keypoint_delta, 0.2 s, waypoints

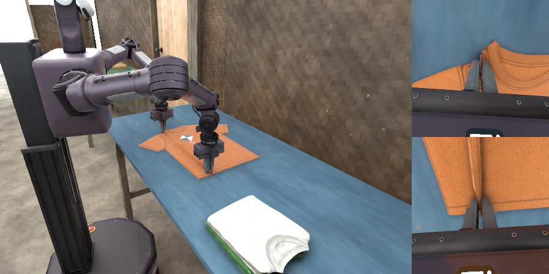R 18 553 856, 0 100 0, 84 0 54, 6. L -220 553 1228, 0 100 0, 84 0 54, 4. Base. Camera 568, 0 43 90, 100 -1 0

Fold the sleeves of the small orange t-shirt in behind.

R500461500496500498504500503 L500461500496499498503500503
